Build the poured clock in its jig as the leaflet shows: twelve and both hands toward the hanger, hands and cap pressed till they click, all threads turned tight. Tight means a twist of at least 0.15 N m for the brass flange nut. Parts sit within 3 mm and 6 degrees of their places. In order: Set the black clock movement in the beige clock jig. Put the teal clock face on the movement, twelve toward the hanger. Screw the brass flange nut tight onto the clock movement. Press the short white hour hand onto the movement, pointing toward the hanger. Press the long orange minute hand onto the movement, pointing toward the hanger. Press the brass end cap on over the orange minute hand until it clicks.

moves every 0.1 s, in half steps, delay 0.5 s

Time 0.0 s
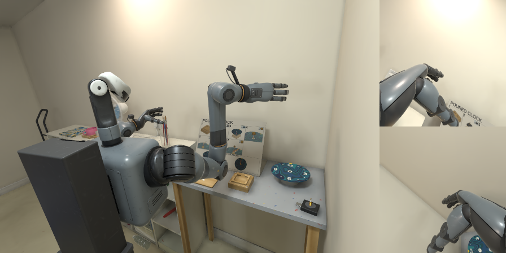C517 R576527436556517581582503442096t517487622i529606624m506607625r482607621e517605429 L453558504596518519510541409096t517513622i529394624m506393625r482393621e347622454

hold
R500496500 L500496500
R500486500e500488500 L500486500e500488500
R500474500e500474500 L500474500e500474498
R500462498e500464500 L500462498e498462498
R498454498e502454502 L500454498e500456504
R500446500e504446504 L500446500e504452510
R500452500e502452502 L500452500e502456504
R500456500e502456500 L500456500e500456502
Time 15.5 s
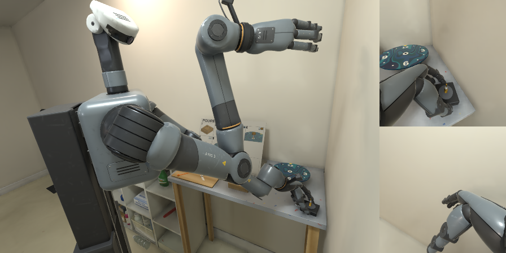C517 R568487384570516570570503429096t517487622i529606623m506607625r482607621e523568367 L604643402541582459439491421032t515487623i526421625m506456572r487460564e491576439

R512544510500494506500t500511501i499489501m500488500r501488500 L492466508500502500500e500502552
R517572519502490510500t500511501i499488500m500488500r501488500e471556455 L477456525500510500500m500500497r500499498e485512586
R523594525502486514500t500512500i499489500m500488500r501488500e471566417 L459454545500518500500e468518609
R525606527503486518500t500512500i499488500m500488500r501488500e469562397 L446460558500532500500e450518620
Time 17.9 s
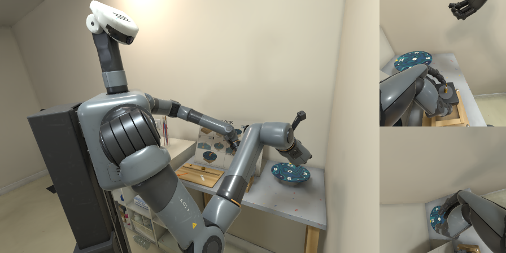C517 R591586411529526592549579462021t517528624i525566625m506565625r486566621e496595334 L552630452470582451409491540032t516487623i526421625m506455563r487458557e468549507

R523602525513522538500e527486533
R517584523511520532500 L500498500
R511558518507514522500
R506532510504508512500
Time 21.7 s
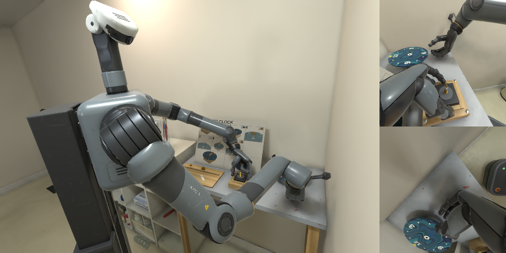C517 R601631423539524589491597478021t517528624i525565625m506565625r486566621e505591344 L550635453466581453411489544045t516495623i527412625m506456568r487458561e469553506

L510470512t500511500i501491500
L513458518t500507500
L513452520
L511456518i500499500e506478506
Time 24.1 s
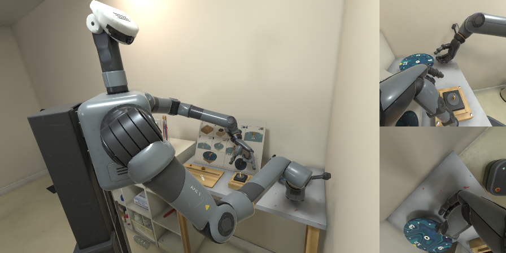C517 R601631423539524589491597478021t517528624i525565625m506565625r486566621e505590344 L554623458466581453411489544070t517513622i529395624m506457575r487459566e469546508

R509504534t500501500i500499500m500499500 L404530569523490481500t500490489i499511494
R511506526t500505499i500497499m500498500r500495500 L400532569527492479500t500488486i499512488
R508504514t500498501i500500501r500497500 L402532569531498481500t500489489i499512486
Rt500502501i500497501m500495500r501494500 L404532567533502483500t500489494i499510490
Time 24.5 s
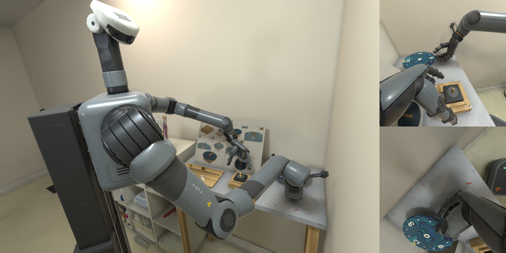C517 R601632429537524590491597478017t517530623i525564625m506563625r486564621e507589348 L546625465473585456409491540054t517500624i528403625m506457575r487459566e460543513

Ri500497500r501494500 L412528561533506483500t500497498i499509495
Rt500504500i499494499m500496500r501494500 L418526555531508485500t500496500i500503499
Rt500505500i499494500m500495500r500495499 L433522544524510489500t500501500
R500500500t500501500m500495500r500499499 L451518532518510493500t501496499i500503499m500500499r500500499
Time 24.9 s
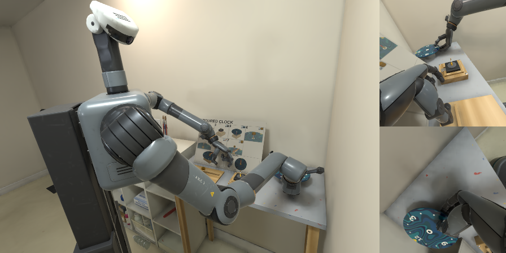C517 R603633435536524590491597478010t517534623i525561624m506561624r486560621e510586353 L525632481488596473406498534029t517485609i527421613m506457575r487459566e439533518

Rt500499500i500495500m500495500 L473510519512508494500t500499500i500502500m500499500r500500501
Rt501511497i500495498m500499499r500498499 L490506508t500499500i500503500r500500501
Rt502523491i499490495m500497497 Lt500502501i500500501m500500501
Rt504532486i499487493m500495496r500497499 Lt500499500i500502500
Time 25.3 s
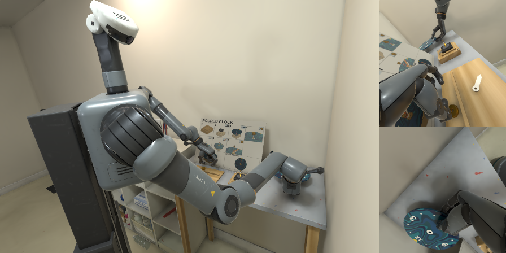C517 R603633434536524590491597478003t517536624i524556625m506556624r487554622e510586353 L508638494498600495408500539021t517480608i526427609m506457575r487459566e426526517

R500496500508500496500t504529487i499485493m500493496r500496498 Lt500499500i500499500
R500490498518500489500m500492496r500495498
R498486494523500485500i499484492 Li500499500
R494480488520500487500e481518467
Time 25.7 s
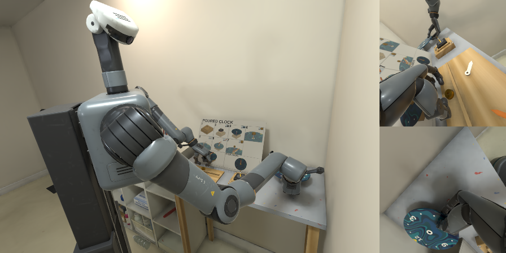C517 R603633434536524590491597477000t517538624i524553625m506554624r487554621e510586353 L505639496500600500410500543019t517478608i526430609m506456575r487460567e423527517

R491476482512500492500e489514456
R487474480e491510460
R488482486
hold
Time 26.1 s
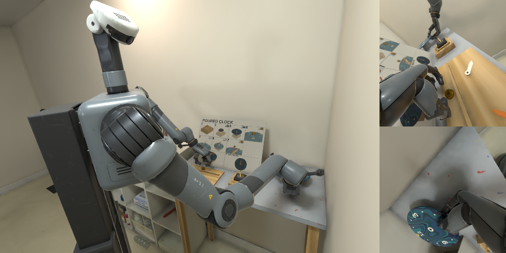C517 R603631434538512592498599488000t517539623i524554624m506553624r487552620e507589351 L505639496500600500410500543018t517477608i526430609m506456575r487459567e423527517

hold
hold
hold
hold
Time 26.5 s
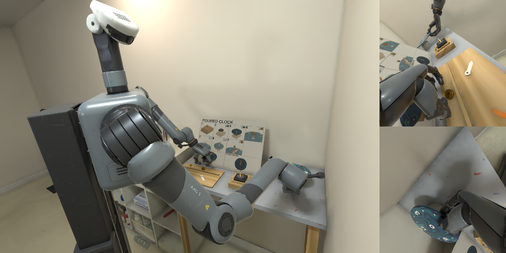C517 R601626431538506592501600493000t517539623i524554624m506553624r487552620e504591343 L505639496500600500410500543018t517477608i526430609m506456575r487459567e423527517

hold
R498498500
hold
hold
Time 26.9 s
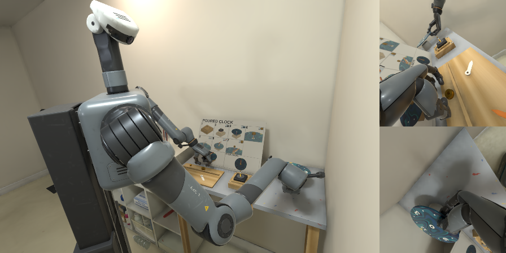C517 R601626431538506592501600493000t517539623i524554624m506553624r487552620e504591343 L505639496500600500410500543018t517477608i526430609m506456575r487459567e423527517

L498512496500498500500
L496524494
L496526496
L500520498
L500512500
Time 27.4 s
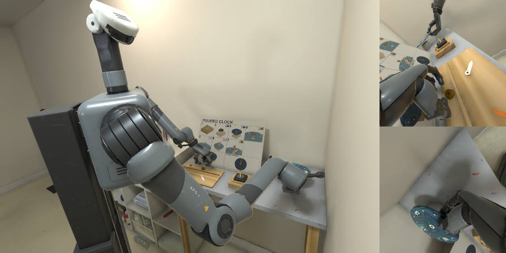C517 R601626431538506592501600493000t517539623i524554624m506553624r487552620e504591343 L505639496500600500410500543018t517477608i526430609m506456575r487459567e423527517

hold
hold
Lt500497500i500503500
Lt500492500i499508500
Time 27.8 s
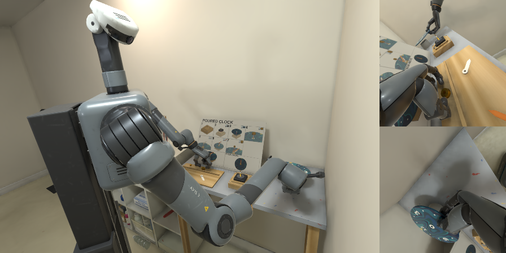C517 R600626431538506592501600493000t517539623i524554624m506553624r487552620e504591343 L504644495500600500409500542018t517477608i526430609m506456575r487459567e422533516

Lt500496500i500501500
Lt500498499i500502499m500500498r500500499
Lt501496498i500504498m500500497r500500497
Rt505528486i499485493m500494497 Lt501494498i500507497m500500497
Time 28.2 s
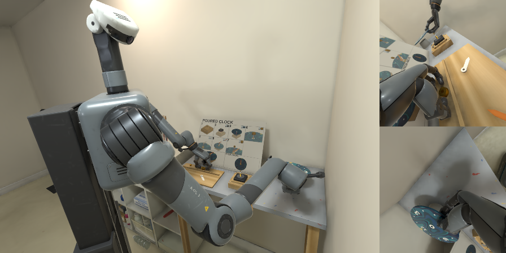C517 R601626431538506592501600493000t517539623i524554624m506553624r487552620e504591343 L504645495500600500409500542017t517477608i526430609m506456575r487459567e422533516

Lm500500497r500500497
Lt500494498i499505498m500500497r500500497
Lm500500497r500500497
Li500506498m500500497r500500497
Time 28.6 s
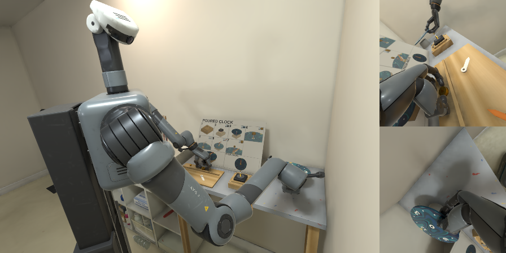C517 R601626431538506592501600493000t517539623i524554624m506553624r487552620e504591343 L504645495500600500409500542009t518471607i526435608m506456573r487459566e422533516

Lm500500497r500500497
Lt502494498m500500497
Lt502495499i500505499m500500497r500499497
R496498500502500498500 L500498500t502498500i500502500m500500497
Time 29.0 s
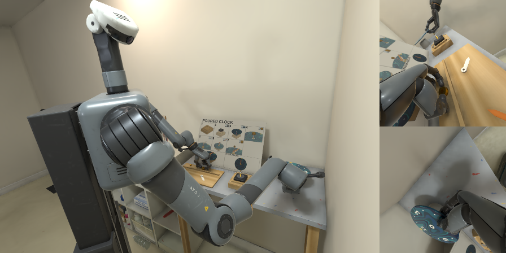C517 R601626431538506592501600493000t517539623i524554624m506553624r487552620e504591343 L504645495500600500409500542006t517469607i526436608m506456570r487459562e422533516

R480496497 L500484500m500499499r500499499
R460496495504500498500 L500468498
R434494492506502496500 L507460484t501497499i500503499r500499501
R414490491506502492500 L515458470m500500501r500500501
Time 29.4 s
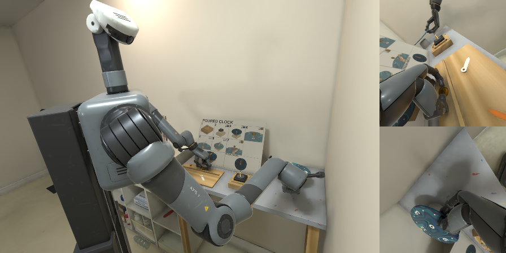C517 R601626431538506592501600493000t517539623i524554624m506553624r487552620e504591343 L504644495500600500409500542006t516469607i525437608m506456566r487459558e422533516

R400490491506502492500e405532467 L524458455t500497499
R394490494508502492500e401526469 L530458445
R396494505508502494500e403518483 L534458441i500503499
R399498515e408510495 L534460443
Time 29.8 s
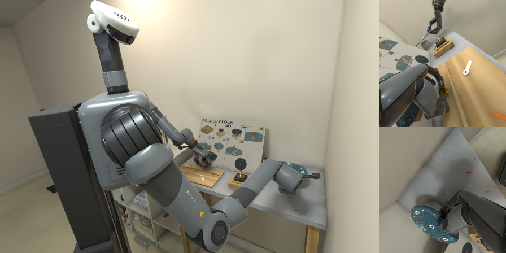C517 R593625430539503592503600496000t517539623i524554624m506553624r487552620e496595340 L505639494500600500409500542006t518469607i525437608m506455565r487458558e421529516

R405502523502502498500e416504505 L528470455
R409502529 L519478469
R413502531 L509488482
R421504529500502500500
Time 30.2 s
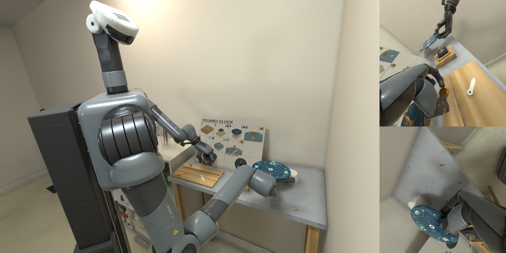C517 R570622429540496591508600501000t517539623i524554624m506553624r487552620e475601334 L511630483500600500409500542006t517469607i525437609m506455565r487458558e421530516

R439504522
R459502515
R480500507
hold
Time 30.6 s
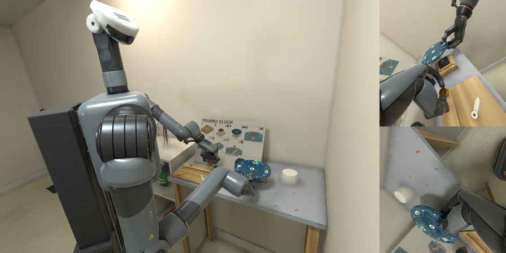C517 R551622434542495591509600502000t517539623i524554624m506553624r487552620e457601337 L516625476500600500409500542006t517469607i525438609m506455565r487458558e423532517

R500500500
hold
hold
hold
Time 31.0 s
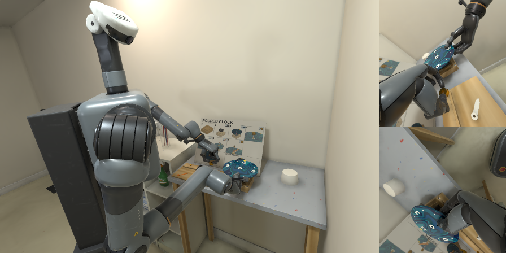C517 R541622438543495590509600501000t517539623i524554624m506553624r487552620e448600340 L515625476500600500409500542006t517469607i525438609m506455565r487458558e423532517

R504498494496498500500e512502490
R508496488492496498500
R506502490
R502510496498498500500
R500516500
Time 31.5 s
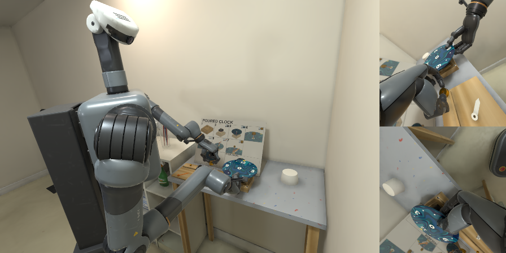C517 R541622438543495590509600501000t517539623i524554624m506553624r487552620e448600340 L516625476500600500409500542006t517469607i525438609m506455565r487458558e423532517

R500516500
R500516500
R500514498
R500514498t504528487i499485494m500494498r500496498
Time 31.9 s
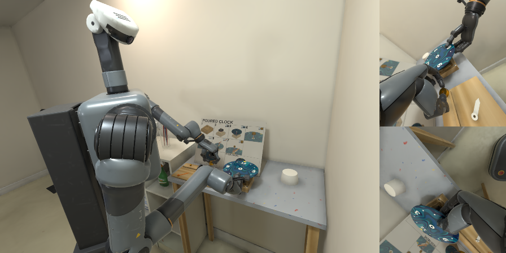C517 R542623436541498591509600498000t517539623i524554624m506553624r487552620e451600338 L516625476500600500409500542006t517469607i525438609m506455565r487458558e423532517

R500514498
R500514500
R498512500
R498512500500502500500
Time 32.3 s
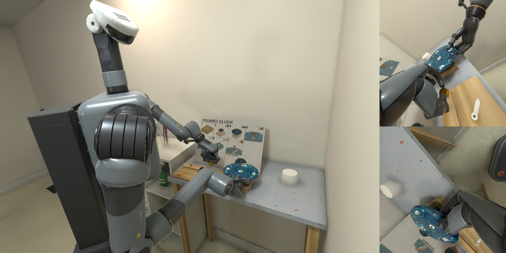C517 R542626436540498591509600498000t517539623i524554624m506553624r487552620e451600337 L516625476500600500409500542006t517469607i525438609m506455565r487458558e423532517

R500512500
R500506500500500500500
hold
hold
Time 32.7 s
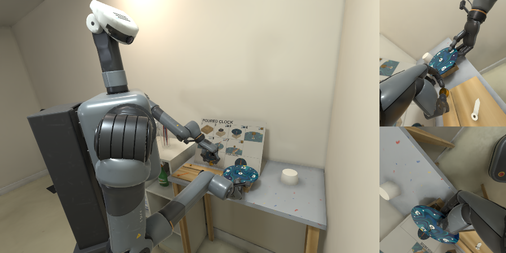C517 R543629436540498591509600498000t517539623i524554624m506553624r487551620e451600337 L516625476500600500409500542006t517469607i525438609m506455565r487458558e423532517

R498504500502502498500t502515495i499492497m500497499r500499499
R496506502502504496500t500501500i500499500m500499500r500499500
R496502502494502498500t500499500i500501500m500501500r500501500
R498498498488500504500t500499500i500502500m500502500r500502500
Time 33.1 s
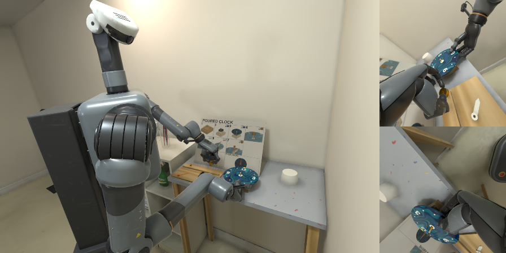C517 R543631436541499591509600497000t517539623i524554624m506553624r487551620e451600338 L516625476500600500409500542006t517469607i525438609m506455565r487458558e423532517

R493496484486500508500t500499499i500502500m500503500r500503500e498500496
R485494469488500508500t500498499i500503500m500503500r500503500
R479492459488500506500t500493500i501507500m500508500r499509501
R477486459486500508500t500494500r499509501
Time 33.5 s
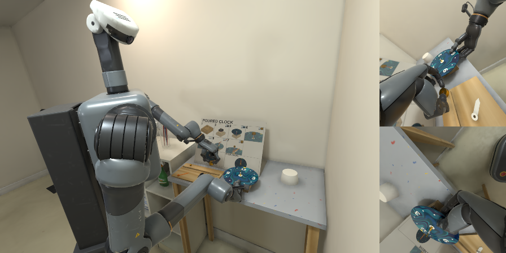C517 R542632436542498591511599497001t517537624i524555625m506553624r487551620e449600339 L516625476500600500409500542006t517469607i525438609m506455565r487458558e423532517

R479466465476498513500r499507501
R483448473467498517500m500502500
R491446482469500517500e525506523
R496458488476498511500t500497500i500502500m500503500r500503500e540510509
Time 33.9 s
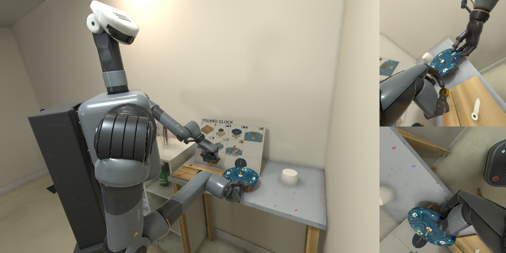C517 R540631432542509590506599488006t517535623i524558625m506557624r487555620e447599337 L516625476500600500409500542006t517469607i525438609m506455565r487458558e423532517

R512478494486484492500t500492500i501508500m500508500r499509500e545510481
R528496501495468474500t500487500i501513500m500513500r499510500e545508459
R538504503499456464500t500484500i502516500m500515500r499515500e550504448
R544506503501452460500t500482500i502517500m500516500r499516500e556500442
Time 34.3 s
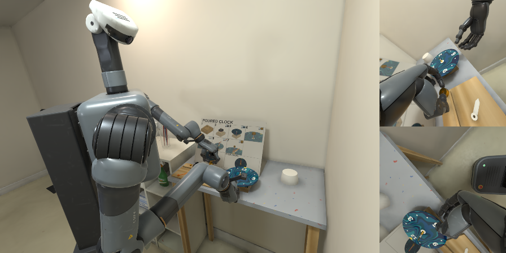C517 R536624424540530587497595469017t517530623i525564625m506563624r486563621e447599339 L515625476500600500409500542006t517469607i525438609m506455565r487458558e423532517

R546506506501452456500t500482500i502517500m500518500r498518500e560494440
R546504506500452454500t500483500i502517500m500518500r499516500
R546504506500454454500t500484499i501513500m500518500r498518500
R546504508498456452500t500487498i501509499m500514500r499512500
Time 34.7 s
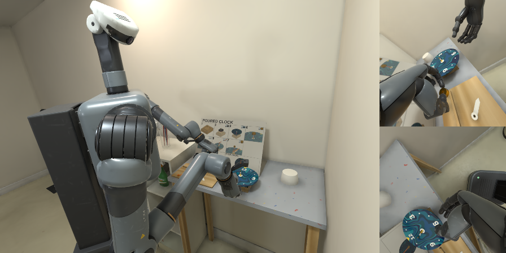C517 R538621423530534589511591461037t517520623i526574625m506574624r485573621e458601332 L515625476500600500409500542006t517469607i525438609m506455565r487458558e423532517

R546502508498458450500i501507499m500508500r499507500
R546502508496460448500r500504500e571476464
R546502508496462446500e569472472
R546502510496464446500t500499500e567472480
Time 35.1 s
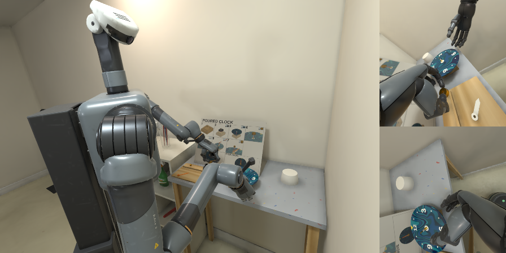C517 R547622425506529595552580472082t517498624i528597625m506596625r483595621e471599320 L516625476500600500409500542006t517469607i525438609m506455565r487458558e423532517

R546502510496466444500e562472488
R544502509494468442500e556476496
R542502509494472442500e546480506
R542502509494474442500
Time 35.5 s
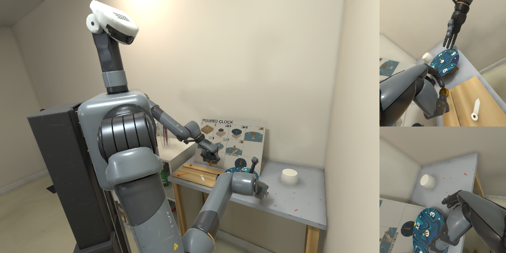C517 R556624427488534593584554492096t517488622i529605624m506607625r482606621e486594313 L516625476500600500409500542006t517469607i525438609m506455565r487458558e423532517

R540504509494478440500
R540504509494480438500
R536504509492482438500
R534504509492486440500
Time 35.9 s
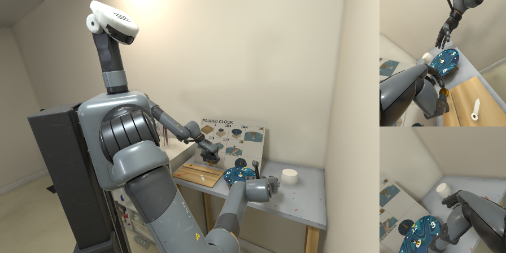C517 R565625429481544588598515514096t517487622i529604624m506607625r482607621e498589312 L516625476500600500409500542006t517469607i525438609m506455565r487458558e423532517

R532504509494490446500
R524504507495492456500
R514504502499496474500
R504502500500500492500
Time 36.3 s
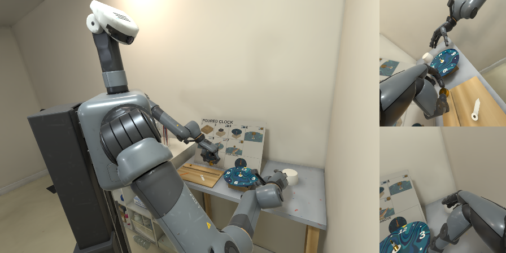C517 R574626431489556582591471531096t517487622i529604624m506607625r482607621e503589318 L516625476500600500409500542006t517469607i525438609m506455565r487458558e423532517

hold
hold
hold
hold
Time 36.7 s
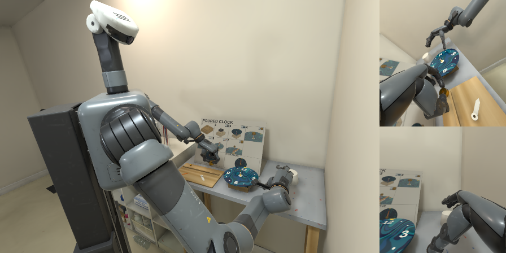C517 R580627433505560580571442540096t517487622i529604624m506607625r482607621e502591325 L516625476500600500409500542006t517469607i525438609m506455565r487458558e423532517

hold
hold
hold
hold
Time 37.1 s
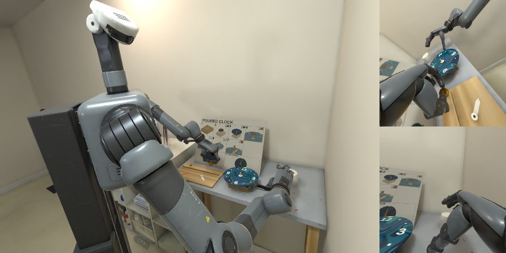C517 R580627433506560580571441539096t517487622i529604624m506607625r482607621e502591325 L516625476500600500409500542006t517469607i525438609m506455565r487458558e423532517

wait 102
L510488492500484502500e498508500
L523480483500466502500e494532498
L541486467500438500500t500497499i500504498e498596486
L557496458500412500500t500496499i500505498e517652469
L563498456500398498500i500505497m500500499r500499499e548674446
L563500456500396500500t501494498i500506497e581666423
L564498454500396500500t501493497m500500498r500499499e607642405
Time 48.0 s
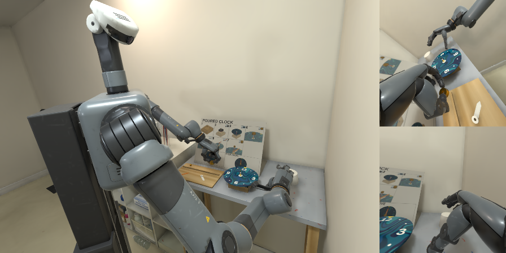C517 R580627433505560580571441539096t517487622i529604624m506607625r482607621e502591325 L518623474499600500405499531006t517469607i525438609m506455565r487458558e423535516

L562496452502398500500t501492497i499507497r500500499e624612392
L556498454502404502500e624582386
L549498456502412502500e614554388
L545500461502434502500
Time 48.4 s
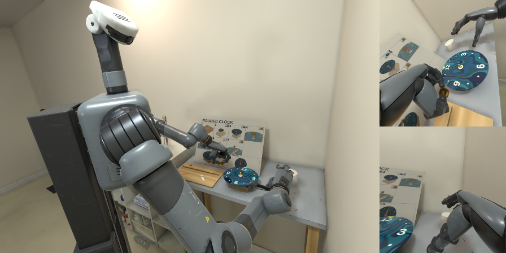C517 R580627433506560580571441539096t517487622i529604624m506607625r482607621e502591325 L530623465500600499408499461006t517470608i525438608m506455565r486457558e432569506

L539502467502458502500
L523502481500480500500
L508500492500494500500
Lt502493497i500506497
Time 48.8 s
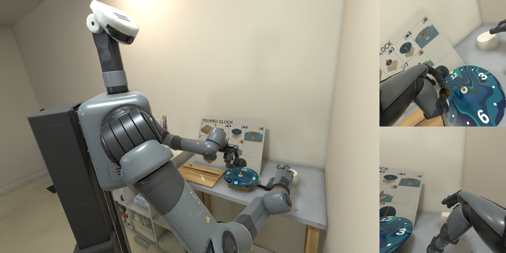C517 R580627433506560580571441539096t517487622i529604624m506607625r482607621e502591325 L543622456500600499456499410006t516469608i525439608m506455563r486457557e456588482

Lt502495498i500504499
Lt502496498i500503499m500500501
Lt501496498r500500501
Lm500500502
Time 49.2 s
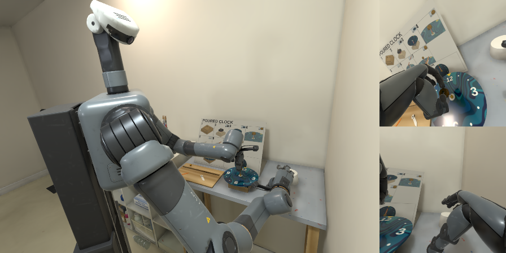C517 R581627433506560580571441539096t517487622i529604624m506607625r482607621e502591325 L548622451500600500475500403006t516469608i525438608m506455563r486457557e465589473

Lr500501502
hold
hold
hold
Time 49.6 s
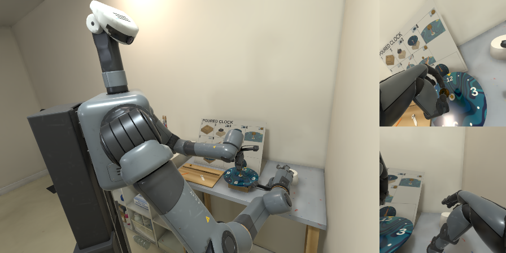C517 R580627433505560580571441539096t517487622i529604624m506607625r482607621e502591325 L548622451500600500475500403006t517469608i525438609m506455564r486457557e466589473

hold
hold
R500500500
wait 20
L502502500
L504506500
L504510498
L502514500
L500516500
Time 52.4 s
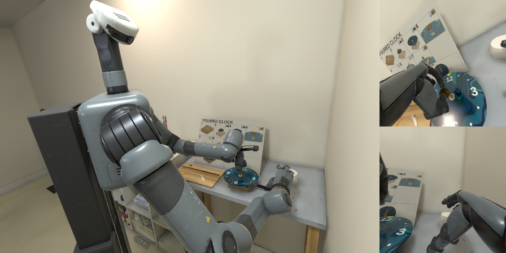C517 R580627433505560580571441539096t517487622i529604624m506607625r482607621e502591325 L548622451500600500475500403006t517469608i525438609m506455565r487458559e466589473

L500514500
L500512500
L500512500
L500512500
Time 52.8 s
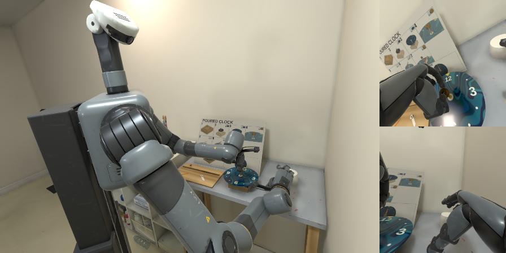C517 R581627433505560580571441539096t517487622i529604624m506607625r482607621e502591325 L549625451500600500475500403006t517469608i525438609m506455565r487458559e466589472

L498512500
L498510500
L500510500
L500508500
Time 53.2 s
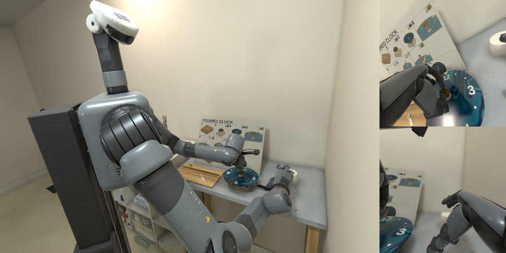C517 R580627433505560580571441539096t517487622i529604624m506607625r482607621e502591325 L549627451500600500475500403006t517469608i525438609m506455565r487458559e465590472

L500506500
hold
Lt502495498
Lt502496498
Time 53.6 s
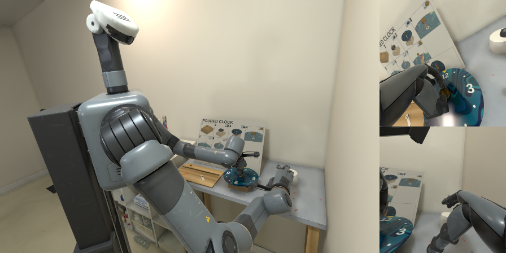C517 R580627433505560580571441539096t517487622i529604624m506607625r482607621e502591325 L549630451500600500475500403006t517469608i525438609m506455565r487458559e465590471

hold
hold
hold
hold
hold
